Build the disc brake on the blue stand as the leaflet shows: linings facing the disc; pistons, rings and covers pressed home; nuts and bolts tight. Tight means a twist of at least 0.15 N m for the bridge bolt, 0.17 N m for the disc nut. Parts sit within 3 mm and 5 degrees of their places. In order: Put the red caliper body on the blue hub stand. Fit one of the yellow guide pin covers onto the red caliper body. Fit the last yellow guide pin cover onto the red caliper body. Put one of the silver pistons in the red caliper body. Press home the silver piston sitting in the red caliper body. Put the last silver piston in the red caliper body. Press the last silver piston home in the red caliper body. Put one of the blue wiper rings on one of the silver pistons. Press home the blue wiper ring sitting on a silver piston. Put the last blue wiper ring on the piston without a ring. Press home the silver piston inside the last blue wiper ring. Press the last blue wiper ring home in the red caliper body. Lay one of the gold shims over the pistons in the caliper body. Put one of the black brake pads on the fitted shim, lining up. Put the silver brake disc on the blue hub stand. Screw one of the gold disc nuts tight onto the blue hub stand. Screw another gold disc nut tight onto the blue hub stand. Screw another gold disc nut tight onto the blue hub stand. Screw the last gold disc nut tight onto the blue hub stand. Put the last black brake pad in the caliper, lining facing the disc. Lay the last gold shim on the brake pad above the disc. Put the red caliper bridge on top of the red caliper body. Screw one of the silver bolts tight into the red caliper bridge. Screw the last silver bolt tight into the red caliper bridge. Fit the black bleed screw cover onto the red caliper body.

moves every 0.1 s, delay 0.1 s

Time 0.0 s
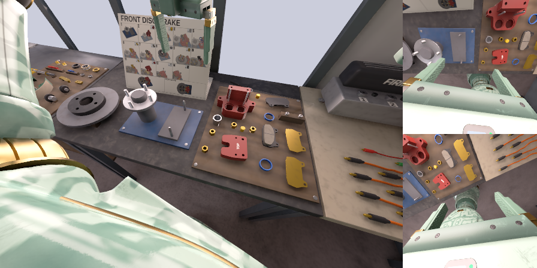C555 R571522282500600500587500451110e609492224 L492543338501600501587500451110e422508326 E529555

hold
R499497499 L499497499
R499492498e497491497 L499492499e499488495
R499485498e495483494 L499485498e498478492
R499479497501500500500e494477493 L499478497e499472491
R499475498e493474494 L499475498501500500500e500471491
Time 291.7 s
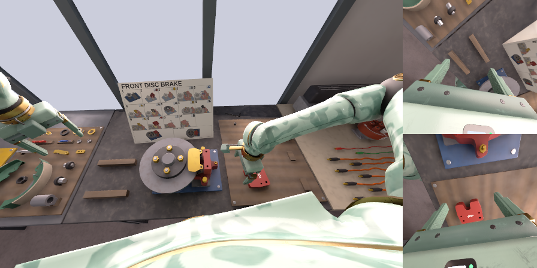C554 R544635302499600500486500599106e610548303 L391594307500600500573500569089e366542239 E488554

R537521494500498499500e526507469
R522517497e514508481
R509508499
hold
hold
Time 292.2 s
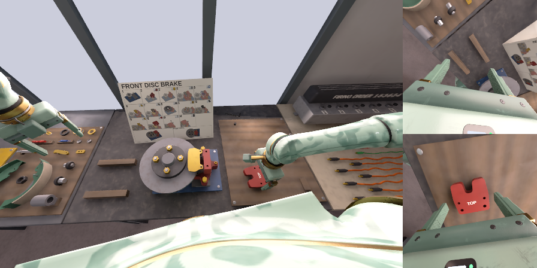C554 R561644299500600500483500599106e623551289 L390594307500600500573500569089e366543239 E488554

hold
R500500500
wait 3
R501507500
R502514501
R502520502
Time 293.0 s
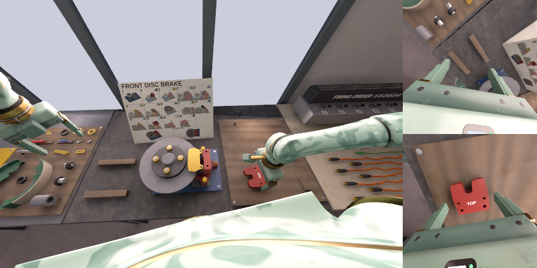C554 R561645299500600500484500599106e622552290 L391594307500600500573500569089e366542239 E488554

R501521501
R501514500
R501506500
R500502499
hold
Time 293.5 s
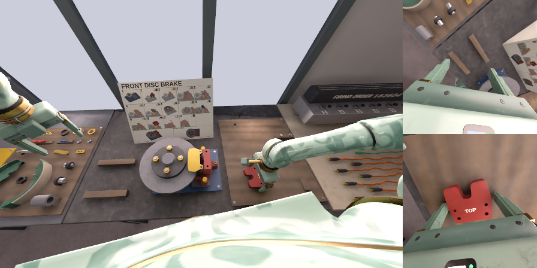C554 R562653300500600500483500599106e620555291 L391594307500600500573500569089e366542239 E488554

hold
R500499500501500501460
R500499500501500501460
R501500500500500500460
R501500500500499500490
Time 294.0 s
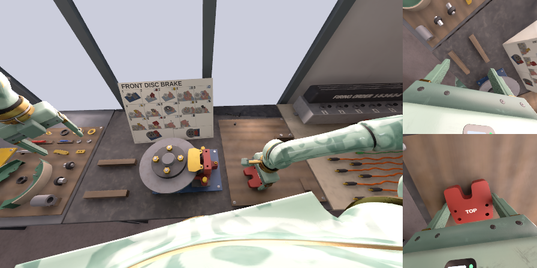C554 R561653300499600500483500599091e620556291 L391594307500600500573500569089e366542239 E488554

R500500500500500500490
R500500500500500500490
hold
hold
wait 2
R499486500
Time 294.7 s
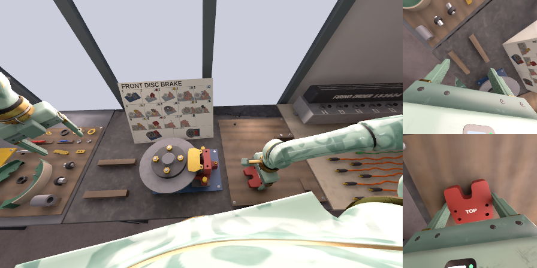C554 R562653300499600500483500599092e620556291 L391594307500600500573500569089e366542239 E488554

R496472500
R486464501500501500500
R476464503
R463468506500502499500e475492530
R453472507500503500500e464492539
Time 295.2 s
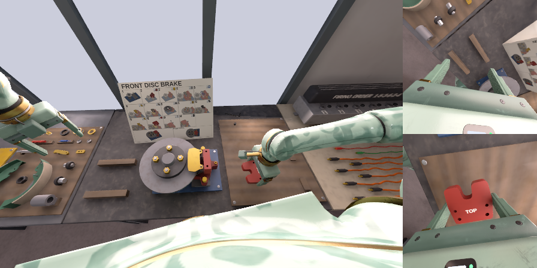C554 R554638301500600500484500599092e620551292 L390594307500600500573500569089e366542239 E488554

R447473508500503500500e455491542
R447473508500502500500e452489538
R448473508500502500500e450487533
R448474507500503501500e450486527
R448474507500503501500e450482523
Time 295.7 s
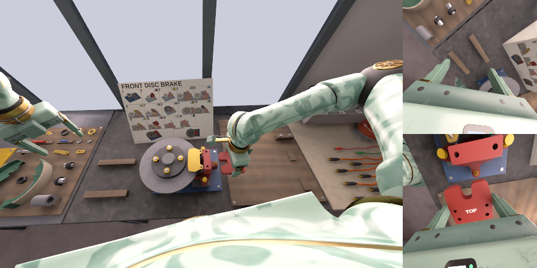C554 R527625305500600500490500599092e597546312 L391594307500600500573500569089e366542239 E488554

R448474508500503500500e450483518
R449478508500503500500e450487513
R453485507500503501500e454491508
R469504504e471502505
R486519502e486513502
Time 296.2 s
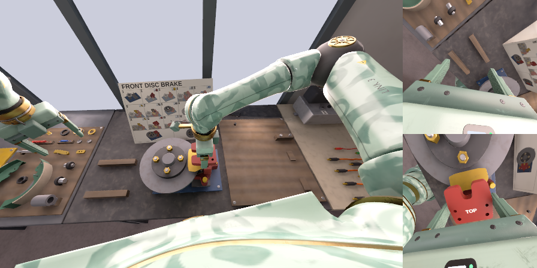C554 R500615309500600500495500600092e571539321 L391595307500600500573500569089e366543239 E488554

R497518500e495515500
Re500505500
hold
hold
hold
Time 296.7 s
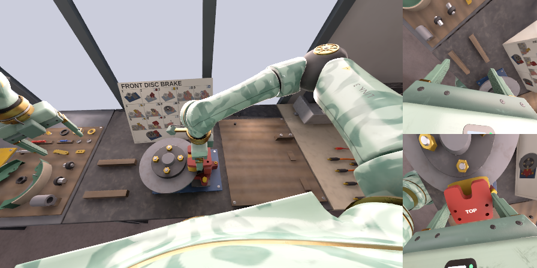C554 R498620309499600500495500600092e567542322 L391594307500600500573500569089e366542239 E488554

R501499500
hold
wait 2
R501503500
R501507501500501501500
R501508500
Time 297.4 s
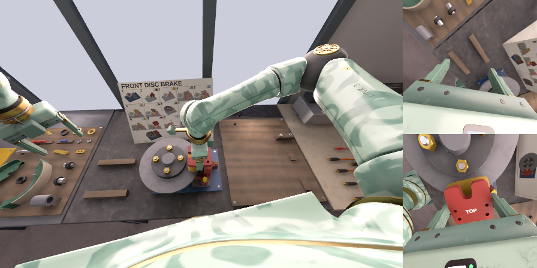C554 R499621309499600500495500600092e567543322 L391594307500600500573500569089e366542239 E488554

R500507500
R500507500
R500506500
R501503500
hold
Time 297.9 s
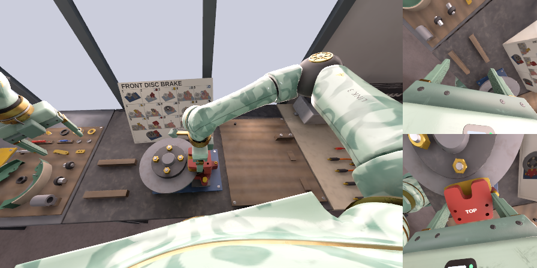C554 R499626310498600500496500600092e567546322 L391594307500600500573500569089e366542239 E488554

hold
R500501500500500500510
hold
hold
hold
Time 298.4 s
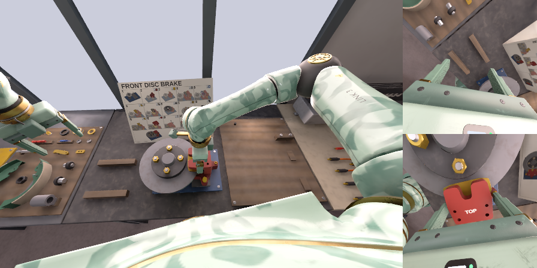C554 R499626310498600500496500600102e567547322 L391594307500600500573500569089e366542239 E488554

R501491499
R501476500
R507468503501498500460
R518471506500493500460
R532484512500487500460
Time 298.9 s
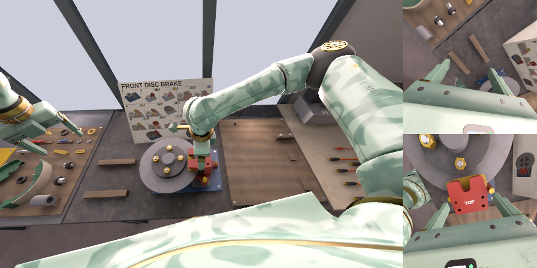C554 R501616310498600501494499600084e569541322 L391594307500600500573500569089e366542239 E488554

R546499518500483500460
R553510521500480500467
R555513521500479499500
R555513521501479499500
R555512521501479500500
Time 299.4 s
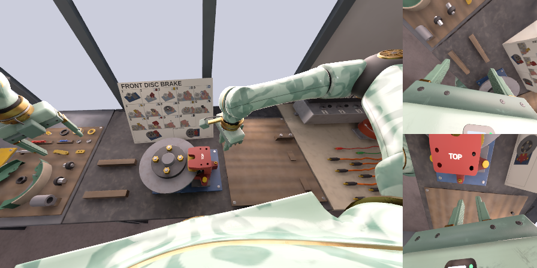C554 R526618320498600500461499592027e594542314 L391594307500600500573500569089e366542239 E488554

R555512522501479500500
R555512522501479499500
R554513522501478499500
R554513522500478500500
R555512522500479500500
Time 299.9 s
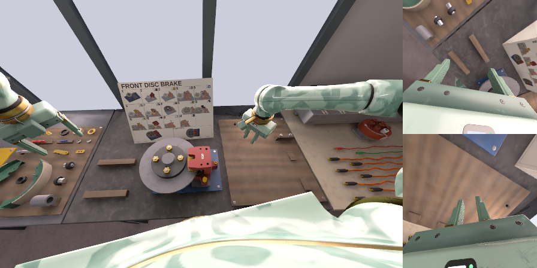C554 R555625332499600500429499571027e615546299 L391594307500600500573500569089e366542239 E488554

R555512522501479499500
R555512522501478499500
R554512522501478500500
R555512522501479500500e506500491
R555512522501479499500e503500495
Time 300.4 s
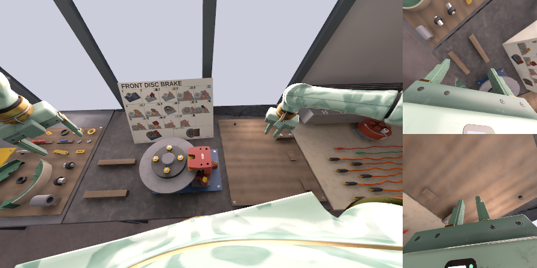C554 R585631344499600499408499539027e623548289 L391594307500600500573500569089e366542239 E488554

R548514519501481499500
R535517515501485500500
R521514510501491500500
R508507504
hold
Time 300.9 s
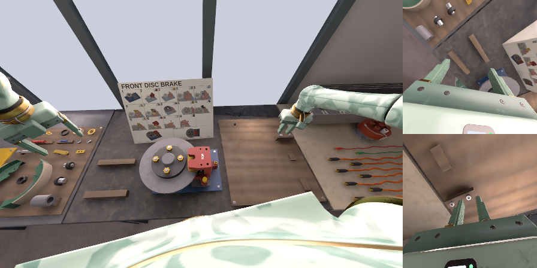C554 R605639351500600500401500514027e623551289 L391594307500600500573500569089e366543239 E488554

hold
R499500500
hold
hold
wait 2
R501505499500499500500
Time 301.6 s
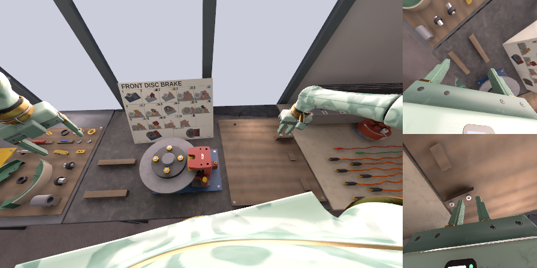C554 R604639351500600500401500514027e623551289 L391594307500600500573500569089e366543239 E488554

R502511499
R502515499
R502515499
R501510499
R500505500
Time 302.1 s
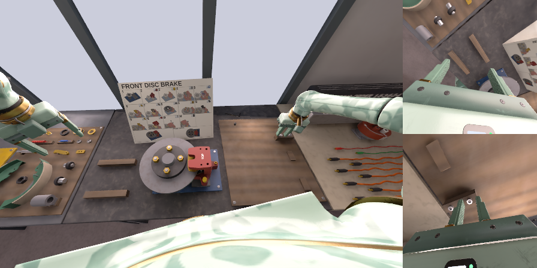C554 R605645351500600500401500513027e622553290 L391594307500600500573500569089e366543239 E488554

hold
R500500500500500500473
hold
hold
hold
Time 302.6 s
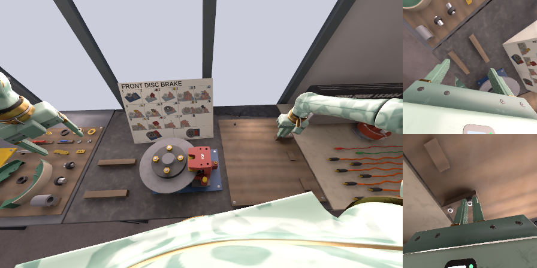C554 R605646351500600500401500513012e621554290 L391594307500600500573500569089e366543239 E488554

hold
hold
R500484500
R499469499500499500500
R495460497500497500500
R488461495500493500500
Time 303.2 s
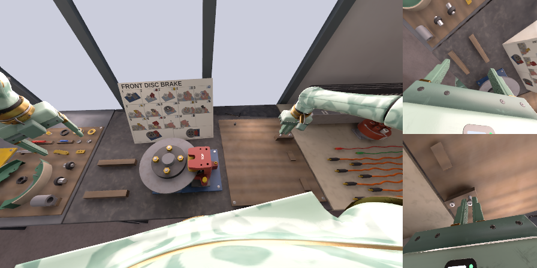C554 R605638351500600500401500512011e623551289 L391594307500600500573500569089e366543239 E488554

R472467490499484500500
R456475485499475500500e501491500
R445482481500469500500e496494507
R440486479500466501500e492497512
R438489478499465501500
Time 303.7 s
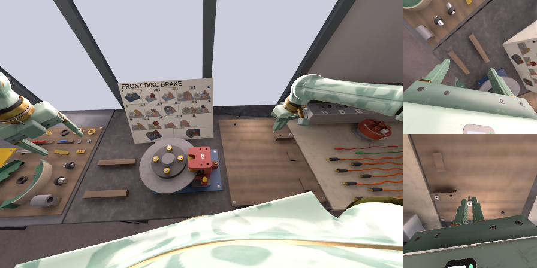C554 R588624345501600501402501479011e625546287 L391594307500600500573500569089e366542239 E488554

R439490478499465500500
R439489479500465500500
R439489479500466501500
R439489478499466501500
R439489478499465501500e465499531
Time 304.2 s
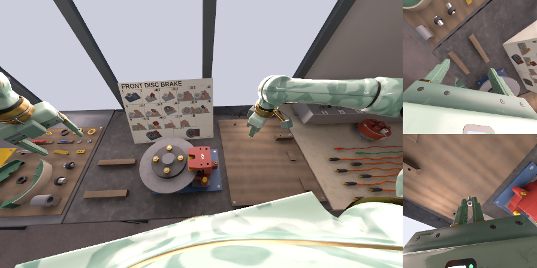C554 R552618333500600500439501421011e616547298 L391594307500600500573500569089e366543239 E488554

R439489479500465501500e460499531
R440489479500466500500e456499530
R440489479500466500500e450499528
R441489480500467501500
R450494483500472501500
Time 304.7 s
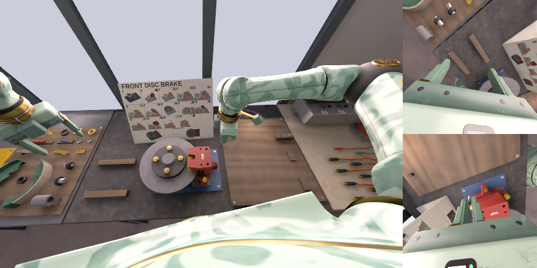C554 R519613322501600500498500400011e594546314 L391594307500600500573500569089e366543239 E488554

R462500486500479501500
R480502492500488501500
R494500497
hold
hold
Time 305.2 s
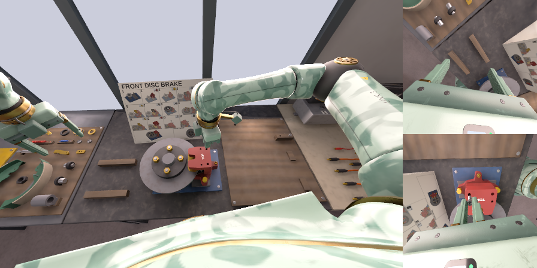C554 R506612317500600500524500403011e578548320 L391595307500600500573500569089e366543239 E488554

R500500500
hold
hold
hold
R500504501500500499500
R500508501
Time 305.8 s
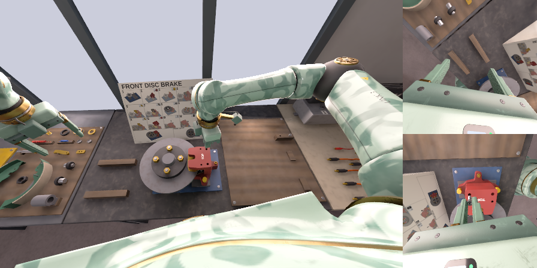C554 R506612318500600500524500403011e578548320 L391594307500600500573500569089e366543239 E488554

R500510500
R500509500
R500509500
R500510499
R500510499
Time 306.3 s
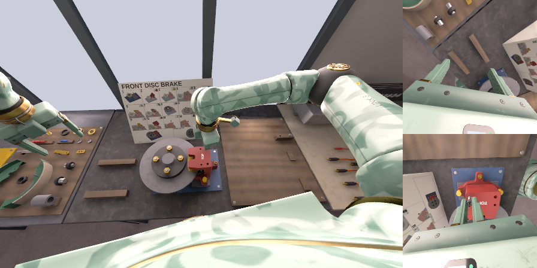C554 R506618318501600500524500403011e577551319 L391594307500600500573500569089e366543239 E488554

R501510500500504500500
R501506500500524500500
R499502501501546500500
R500501501501557500500
R500501501500559499500
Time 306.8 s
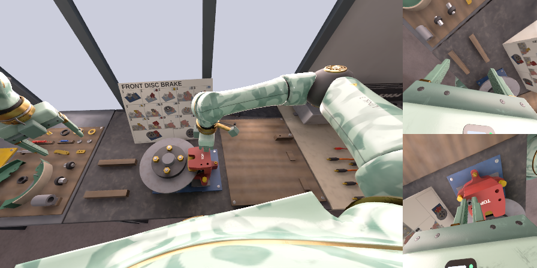C554 R506621318501600499480499402011e577552320 L390594308500600500573500569089e366543239 E488554

R500501501500560499500
R500501501501560499500
R500501501501560499500
R500501500500560499500
R500501500500559499500
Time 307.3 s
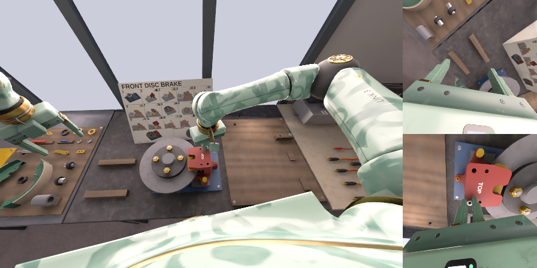C554 R506621318500600499404500471011e576547320 L391594308500600500573500569089e366543239 E488554

R500501500500559499500
R500501500500560499500
R500501500500560499500
R500501500500560499500
R500501499500559499500
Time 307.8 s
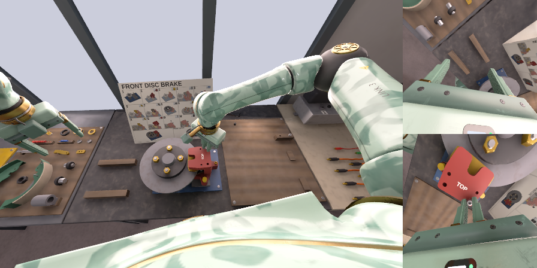C554 R506621318499600500430500571011e575542321 L390594308500600500573500569089e366543239 E488554

R500501499500559499500
R500501499499560499500
R499501499499560499500
R499501499499560499500e491486501
R499501499500560499500
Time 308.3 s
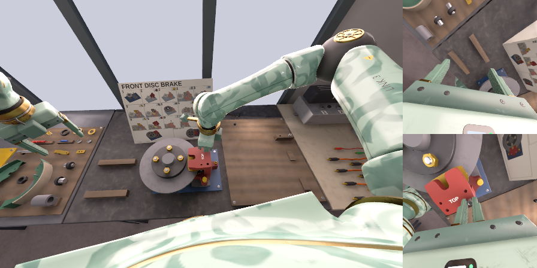C554 R506621318500600500529500596011e573536321 L390594307500600500573500569089e366543239 E488554

R499501499500559499500
R499501499500559499500
R499501499500560499500
R499501499500560499500
R499501499500560500500
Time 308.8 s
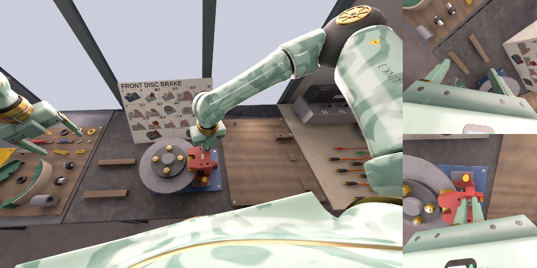C554 R506620318501600501598499519011e568528321 L390594307500600500573500569089e366542239 E488554

R499501499500560500500
R499501499500556499500
R499501499500535499500
R499501499500514500500
hold
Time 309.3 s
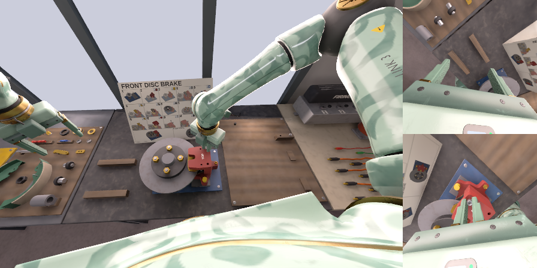C554 R506620318501600501580500440011e564522320 L391594307500600500573500569089e366542239 E488554

hold
R500501499499500500510
hold
hold
hold
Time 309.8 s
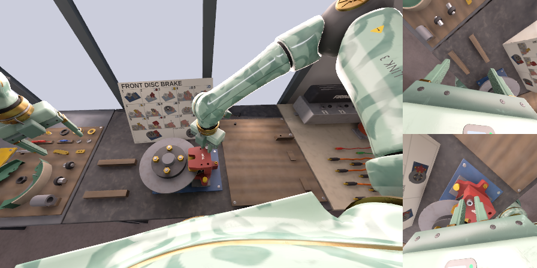C554 R506621318501600500578499438021e564522320 L391594307500600500573500569089e366542239 E488554

R500499499500496500500
R500499499500476501500
R500500500500454501500
R500500500500442501500
R501500500500440501500
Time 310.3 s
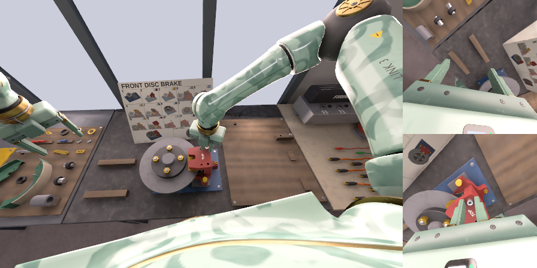C554 R506620318501600500595500468021e566524321 L391594307500600500573500569089e366542239 E488554

R501499500500440501500
R500499500500441501500
R500500500500441501500
R501500500500440501500
R501500500500440501500
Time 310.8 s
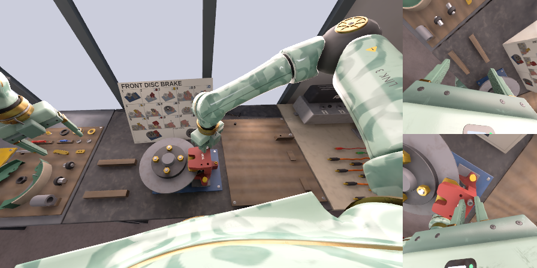C554 R506620318500600500564500576021e570532321 L391594307500600500573500569089e366542239 E488554

R500500499500441501500
R500499500500441501500
R500499500500440501500
R501500500500440501500
R500500500501440501500
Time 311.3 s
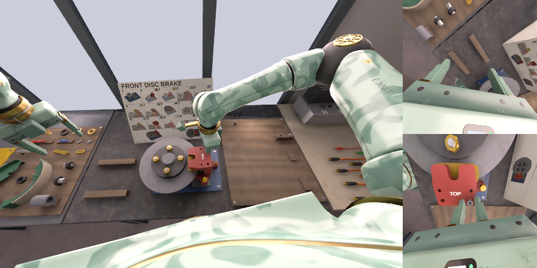C554 R506620318500600499472500596021e574538321 L391594307500600500573500569089e366542239 E488554

R500500500501441501500e503508499
R500499500500441501500
R500499500500440501500
R500500500500440501500
R500500500501441501500
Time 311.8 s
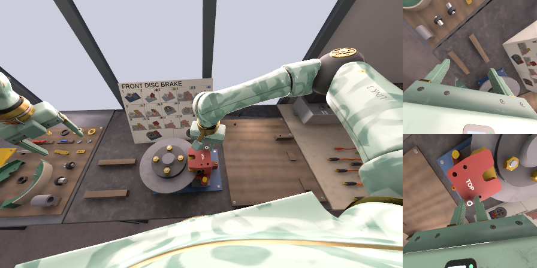C554 R506621318500600499400500509021e576544321 L391594307500600500573500569089e366543239 E488554

R500500500501441501500
R500500500500440501500
R500500499500441501500
R500499500500443501500
R500499500501449501500
